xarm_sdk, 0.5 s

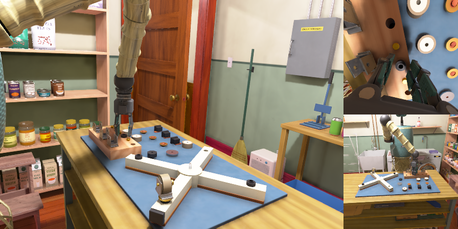R 632 106 80, 0 0 -100, 86 -50 0, 42. Base. Camera 205 -921 449, 54 81 -25, 84 -54 5
arm.set_servo_cartesian([632.2, 106.4, 80.0, 180.0, 0.2, 59.9])
arm.set_gripper_position(318)
base.move(0.0, 0.0, 0.0)

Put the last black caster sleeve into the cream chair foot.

arm.set_servo_cartesian([633.1, 105.0, 78.8, 180.0, 0.2, 59.9])
base.move(0.1, 0.0, 0.0)
